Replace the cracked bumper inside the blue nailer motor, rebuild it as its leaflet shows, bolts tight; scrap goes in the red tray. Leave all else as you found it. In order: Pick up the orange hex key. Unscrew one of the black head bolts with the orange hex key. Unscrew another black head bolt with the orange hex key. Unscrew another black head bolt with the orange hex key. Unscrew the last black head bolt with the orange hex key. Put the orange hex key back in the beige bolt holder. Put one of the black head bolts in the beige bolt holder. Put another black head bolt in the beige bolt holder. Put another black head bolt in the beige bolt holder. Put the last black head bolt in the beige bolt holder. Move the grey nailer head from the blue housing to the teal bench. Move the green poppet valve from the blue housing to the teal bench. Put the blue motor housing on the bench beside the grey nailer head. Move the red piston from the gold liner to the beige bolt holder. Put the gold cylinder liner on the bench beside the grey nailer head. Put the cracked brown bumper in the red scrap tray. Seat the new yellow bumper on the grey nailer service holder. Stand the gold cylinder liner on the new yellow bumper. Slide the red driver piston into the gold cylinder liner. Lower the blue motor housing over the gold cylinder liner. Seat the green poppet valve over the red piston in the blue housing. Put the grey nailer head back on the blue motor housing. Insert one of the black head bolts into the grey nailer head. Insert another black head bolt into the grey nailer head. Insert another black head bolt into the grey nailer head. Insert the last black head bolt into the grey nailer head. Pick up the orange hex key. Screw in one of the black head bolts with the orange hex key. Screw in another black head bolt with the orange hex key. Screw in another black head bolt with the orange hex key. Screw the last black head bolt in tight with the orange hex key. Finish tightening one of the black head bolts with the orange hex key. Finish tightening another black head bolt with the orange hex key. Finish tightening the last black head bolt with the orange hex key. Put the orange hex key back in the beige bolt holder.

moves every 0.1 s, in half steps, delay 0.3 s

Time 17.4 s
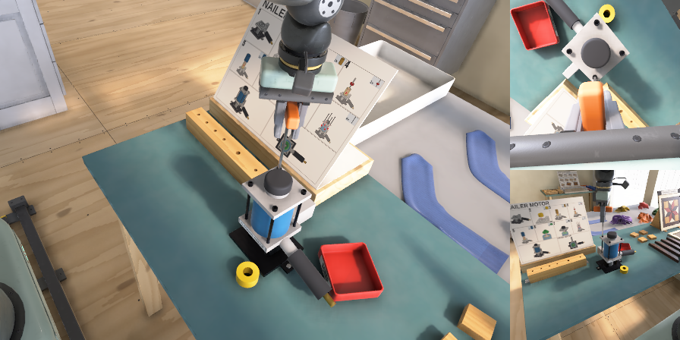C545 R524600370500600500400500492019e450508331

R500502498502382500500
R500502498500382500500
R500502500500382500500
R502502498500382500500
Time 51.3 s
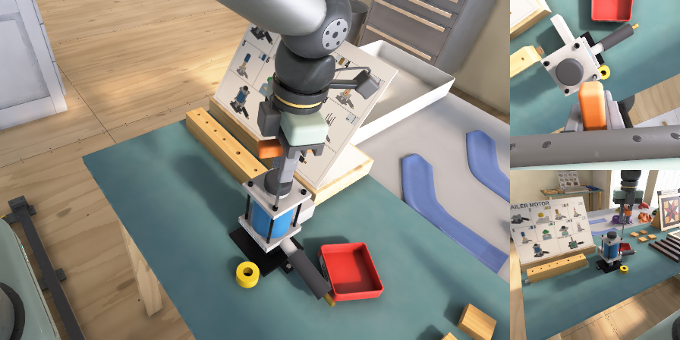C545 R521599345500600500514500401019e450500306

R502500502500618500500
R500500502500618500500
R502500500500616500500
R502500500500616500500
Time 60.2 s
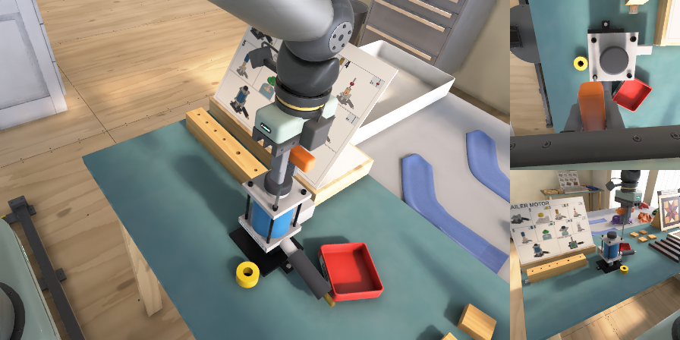C545 R521599345500600499568500574019e455501298

R500500502500392500500
R500494502500432500500
R500488500500484500500
R500490500500544500500
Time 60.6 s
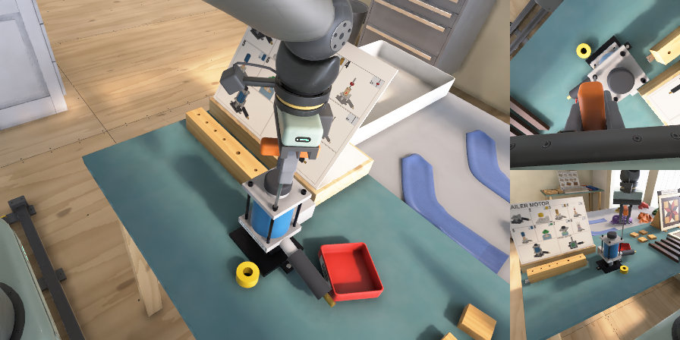C545 R522599346501600500486500599019e457502295

R500496500500590500500
R500500498500608500500
R500500496500612500500
R500500496500612500500
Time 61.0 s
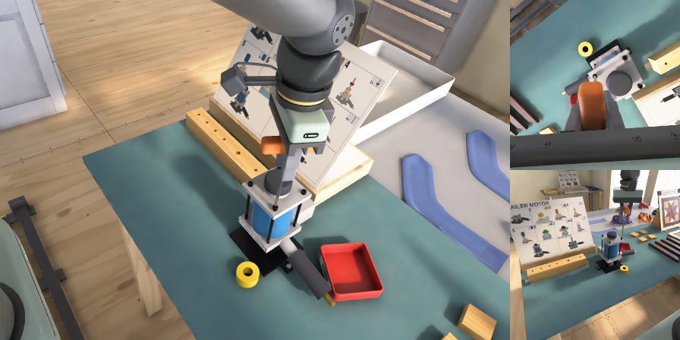C545 R522598346500600500491500600019e457502294

R498500498500610500500
R498500500500612500500
R498500500500612500500
R498500500500612500500
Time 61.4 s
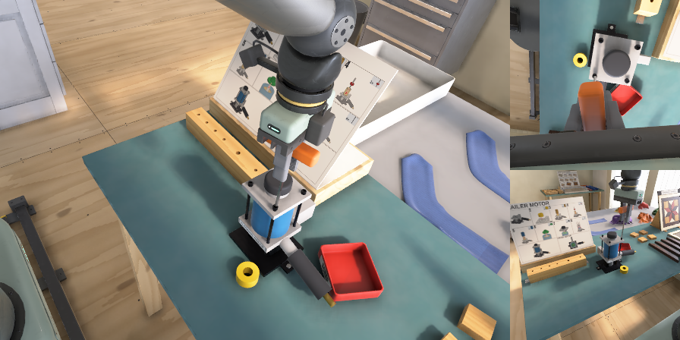C545 R522598345500600500569500573019e454501298

R498500498500612500500
R498500500500612500500e496500506
R498500502500612500500
R498500502500612500500
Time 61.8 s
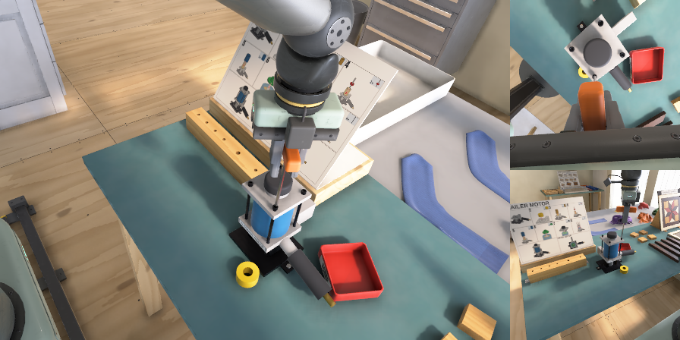C545 R521598345500600500600500496019e452500301

R498500502500612500500
R498500502500612500500
R500500502500612500500
R500500502500612500500
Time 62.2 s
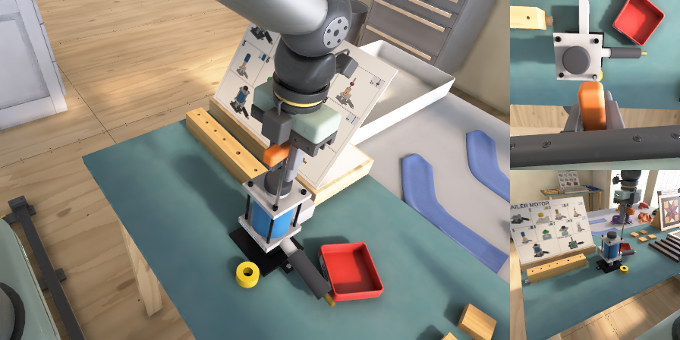C545 R521598345500600500563500422019e451500303

R500500502500612500500
R500500502500612500500
R500500502500604500500
R502506502500564500500
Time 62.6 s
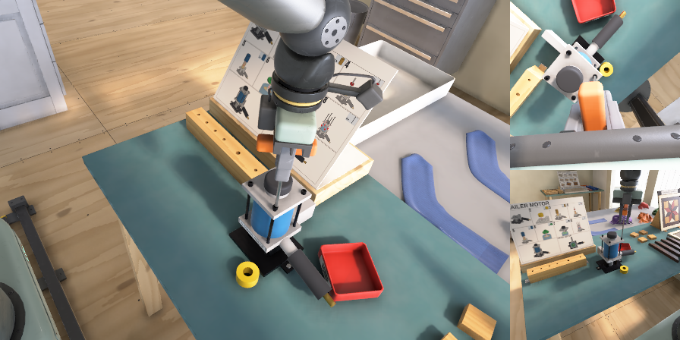C545 R520598346500600500483500401019e449500306

R500510500500522500500
R500508500500504500500
hold
hold
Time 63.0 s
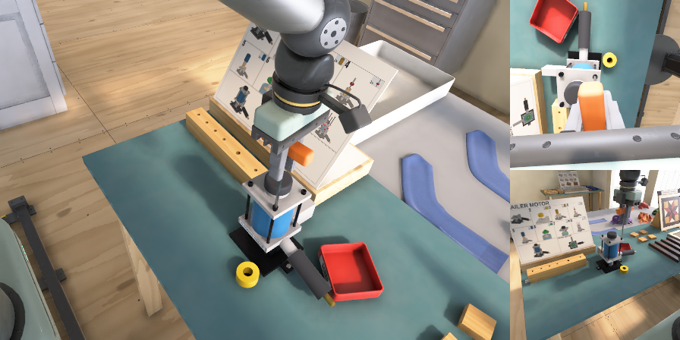C545 R521599346500600500430500428019e449500308

R500502498500452500500
R500502498500404500500
R500502498500388500500
R500502498500388500500
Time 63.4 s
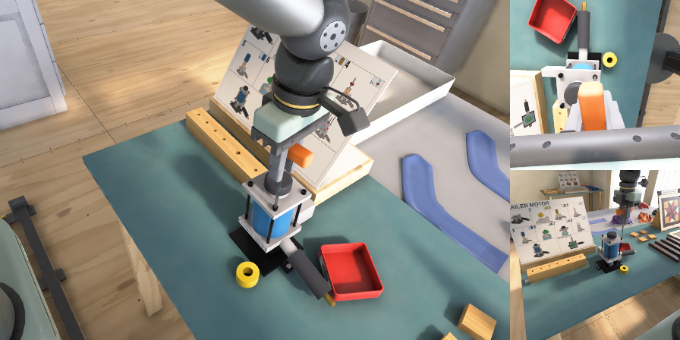C545 R521599346500600500433500426019e449500309

R500502498500388500500
R500502498500388500500
R502502498500386500500
R502502498500388500500e510502482
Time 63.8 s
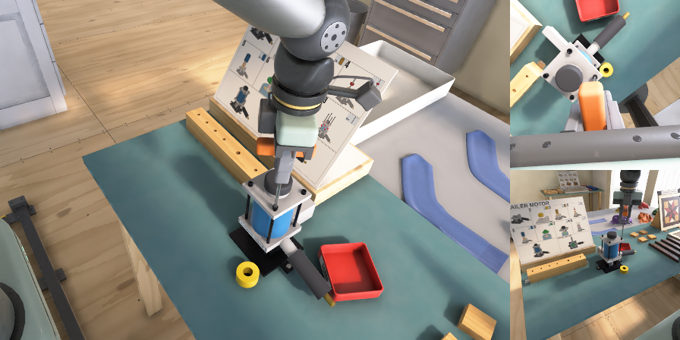C545 R520599345500600500510500400019e450500306

R502502498500388500500
R502502498502388500500
R504502500500388500500
R504502500500388498500
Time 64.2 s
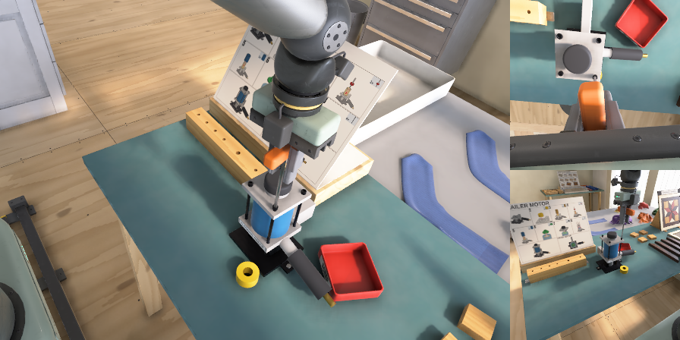C545 R521599345500600500581500442019e451500303

R502502500500388500500
R502502502502388500500
R502502502500388500500
R502502502500386500500
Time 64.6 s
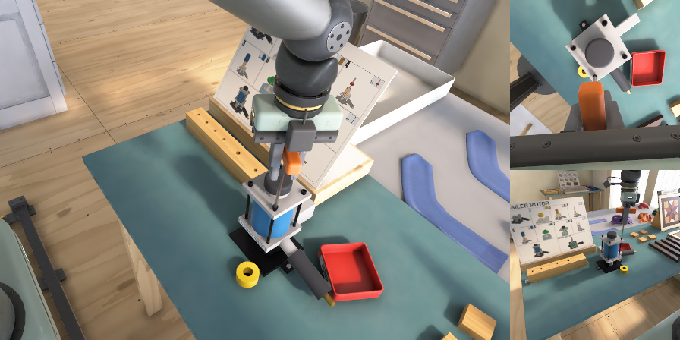C545 R521599345500600500597500523019e453501300

R502502502502386500500
R502502502502388500500e517506476
R500502502500388500500
R500500502500396500500
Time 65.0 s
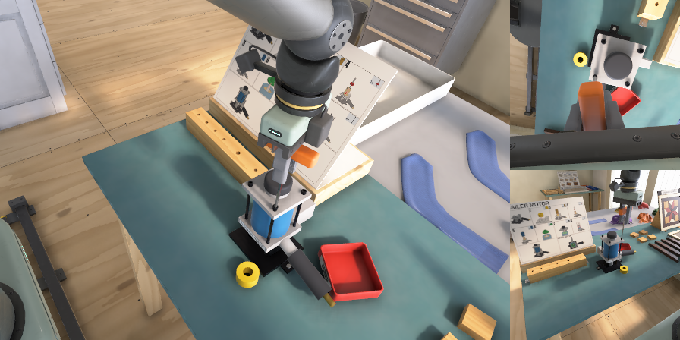C545 R522599345500600499546500589019e455502297

R500488502500436500500
R500472502
R500458502500502500500
R500454500500514500500
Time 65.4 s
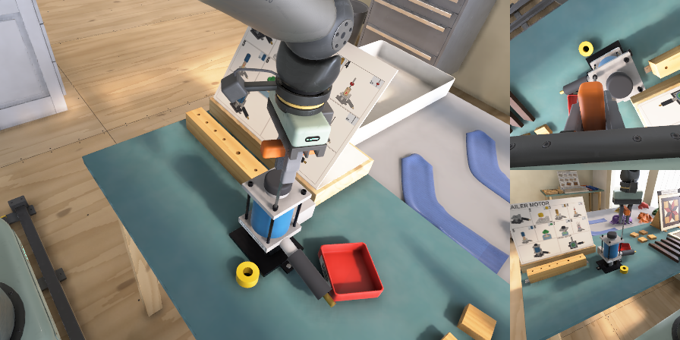C545 R522599346500600500471500596019e459503293

R504466502500540500500
R508482506500570500500
R510494510500592500500
R510500510500604500500
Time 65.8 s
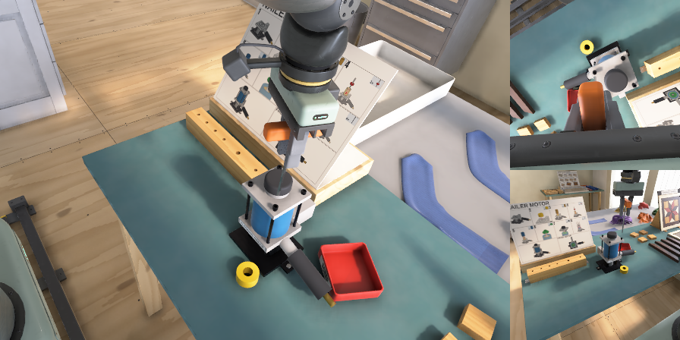C545 R522590346500600500476500597019e456501292

R512502510500610500500
R512502510500612500500
R512502510500612500500
R512502510500612500500
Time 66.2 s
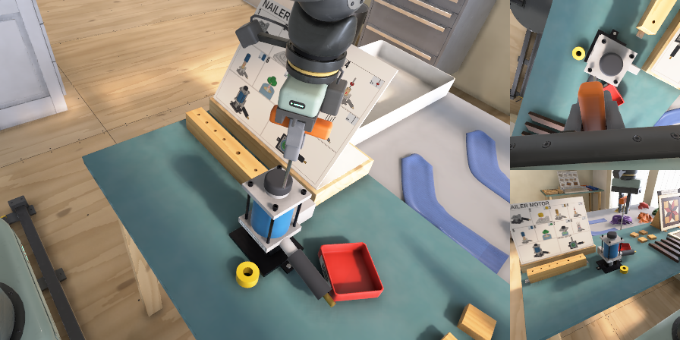C545 R524589348500600500545500589019e455501296

R512502508500612500500
R512502508500612500500
R512502510500612500500
R512502510500610500500
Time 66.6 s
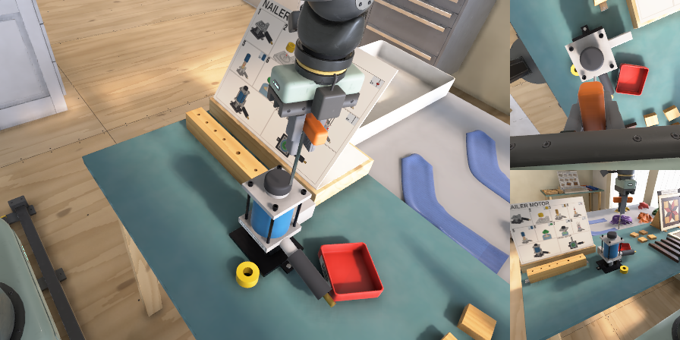C545 R527590350500600500597500525019e456502300

R512502510500612500500
R510502510500612500500
R510502510500612500500e506506516
R512502510500612500500e506506516
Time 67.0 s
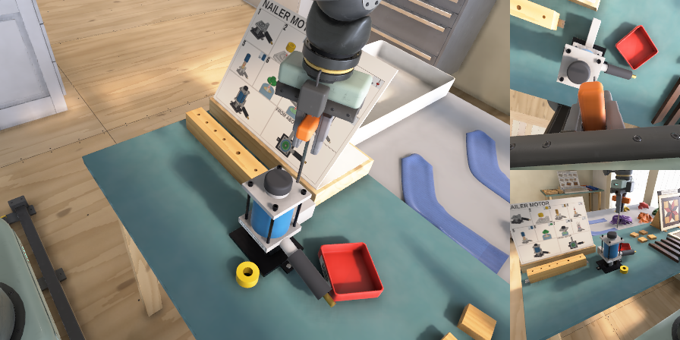C545 R529590352500600500583500444019e457503305

R512502508500612500500e507506520
R512502510500612500500e505506522
R510502510500612500500e503508522
R510504508500612500500e503506522
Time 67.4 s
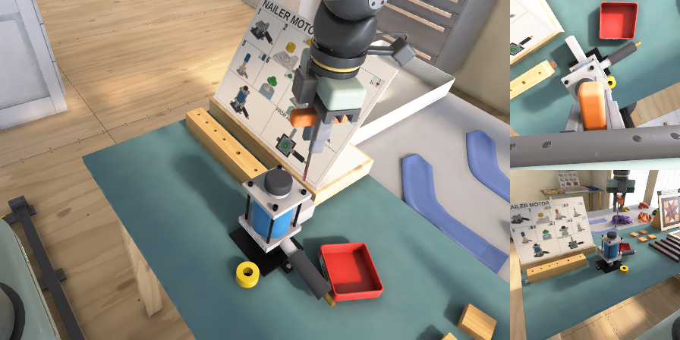C545 R532591354500600500512500401019e458504309

R508506506500612500500e501506520
R506508504500612500500
R504512502500612500500
R502512502500612500500
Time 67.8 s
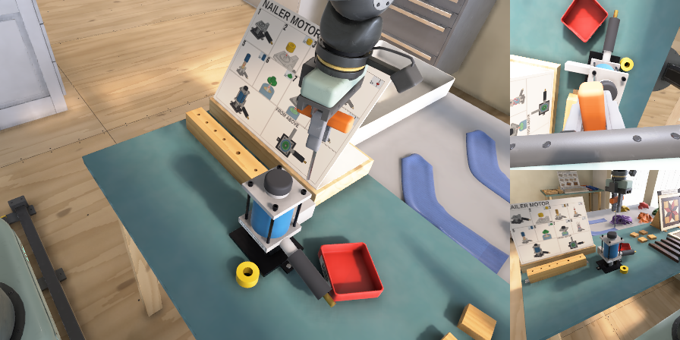C545 R534591356500600500433500425019e459506314

R500514500500612500500
R500514500500610500500
R500514500498604500500
R500514500498596500500
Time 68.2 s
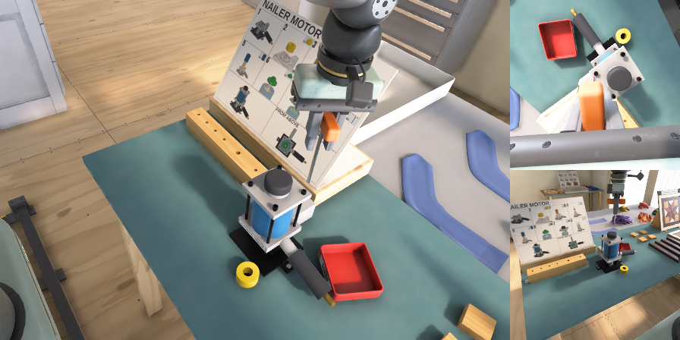C545 R535594356500600500400500501019e458507318

R500510500500572498500
R500506500500544498500
R500502500500522500500
R500500500
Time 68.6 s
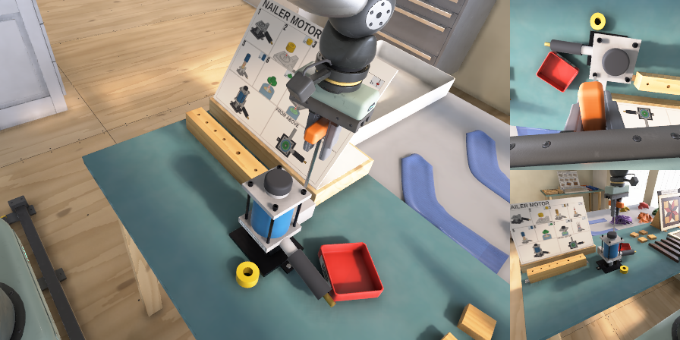C545 R535597356500600500428500569019e457508323

hold
hold
R500506500
R500512500
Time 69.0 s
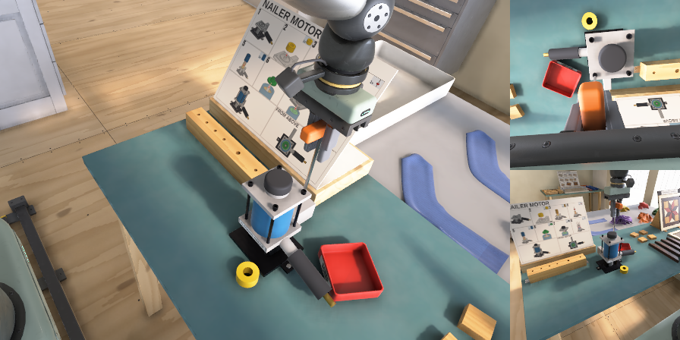C545 R535598356500600500439500579019e456508324

R500514500
R500512500
hold
R500502500
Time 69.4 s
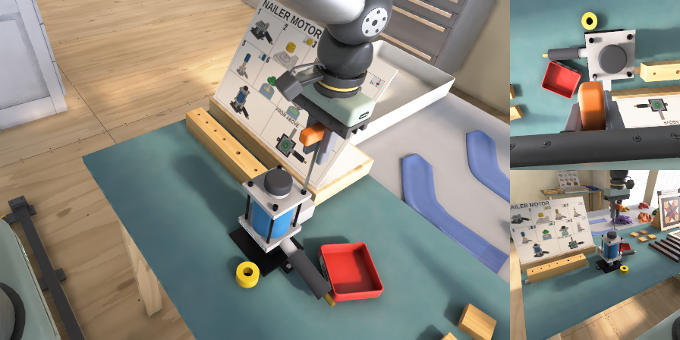C545 R535599356500600500438500579019e456508325

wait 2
R500502500500454500500
R498502502500406500500
R498502500500388500500
R498502500500386502500
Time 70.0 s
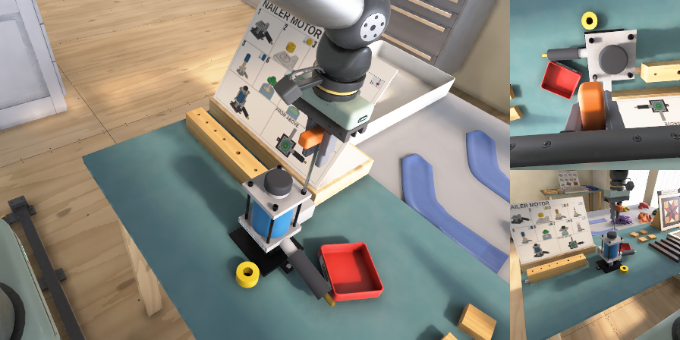C545 R535600356500600500438500579019e457508325

R498502500500386502500e515498474
R498502500500388500500
R498502498500388500500
R498502498500386500500
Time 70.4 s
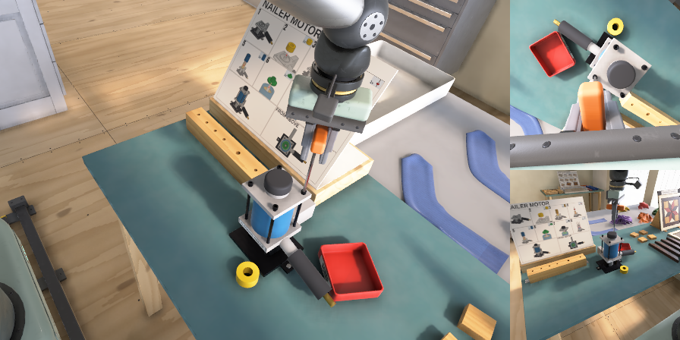C545 R534600357500600500401500513019e458508321

R498502498500386500500
R500502498500388500500
R500502498500388500500
R500502498500388500500
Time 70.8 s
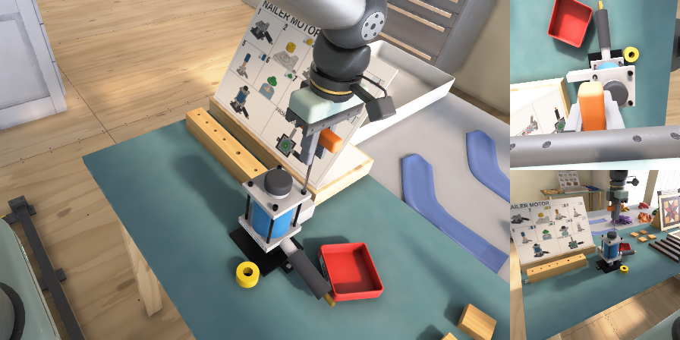C545 R534600356500600500425500434019e460507316

R500502498500388500500
R502502498500386500500
R502502498500388500500
R502502498500388500500e517506476
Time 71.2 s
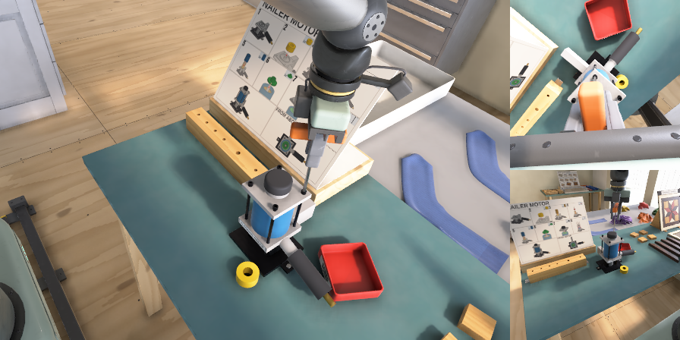C545 R534600356500600500500500400019e462507312

R502502498500388500500
R502502498500388500500
R502502500500388500500
R502502500500386500500
